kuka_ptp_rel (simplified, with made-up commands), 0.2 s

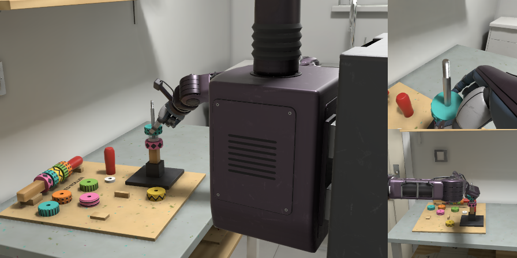R joints 78 77 -87 99 37 -53 123, 568 -425 163, 59 26 -77, 40 -92 0, 29, tips 12 11 104, 12 67 105, 5 37 53, -8 36 47, -18 35 43. Torso joints 662. Base. Camera -188 607 541, 50 -82 -29, -86 -51 -2

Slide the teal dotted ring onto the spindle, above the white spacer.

PTP_REL {A1 -1.08, A2 -0.26, A3 -0.19, A4 -0.31, A5 -1.19, A6 0.75, A7 1.18}
GRIP(13.8)
